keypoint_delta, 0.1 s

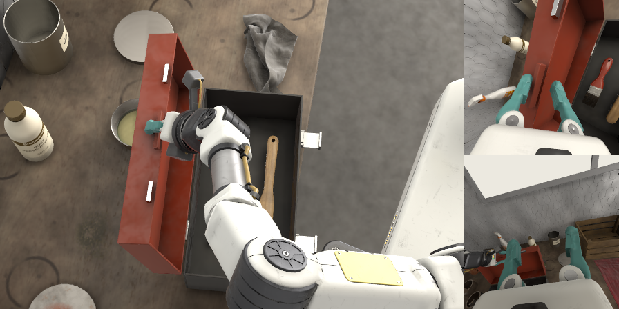R 119 877 745, -99 7 13, 12 -3 99, 72. L -108 1115 500, -53 77 36, 81 58 -7, 29. Camera 1445, 1 93 38, 100 -1 0

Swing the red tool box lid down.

R500500500 L542497484506489525513494525
